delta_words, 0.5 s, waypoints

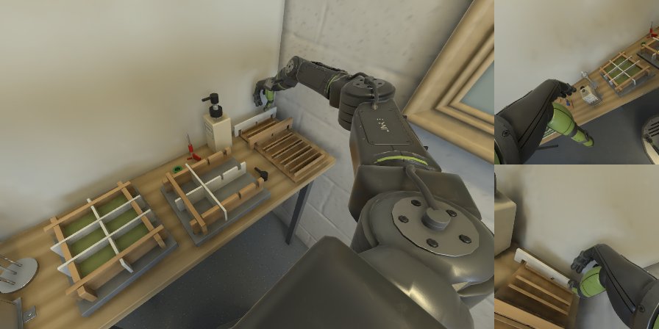R 59 477 753, -10 99 10, -63 -14 77, 21, tips 15 29 124, 23 65 125, 6 65 125, -10 41 66, -22 39 59. L -346 163 -77, 0 100 0, 66 0 -75, 96, tips 15 12 123, 21 -106 124, 4 -106 125, -13 -107 122, -28 -104 102. Base. Head -41 47. Camera 1340, 0 73 68, 100 0 0

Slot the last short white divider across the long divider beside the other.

R down 38 away 6 cw 2 open 1t500499500i500500500m500500500r500500500l500500500 L right 0 tipaway 0 B500500500
